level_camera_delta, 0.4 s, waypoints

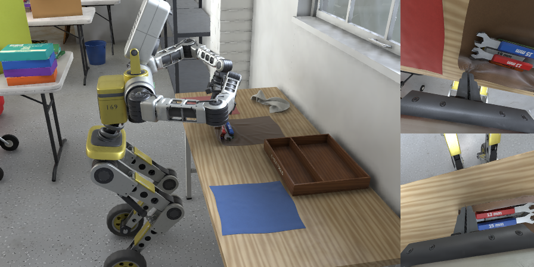R 77 772 1564, -28 96 -4, -16 0 99, 2. L 49 771 1748, -28 96 -4, 16 0 -99, 2. Base. Camera 866, 0 47 89, 100 0 0

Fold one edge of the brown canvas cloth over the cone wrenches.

R537508506496500523498 L537508506496500522498 B500500500
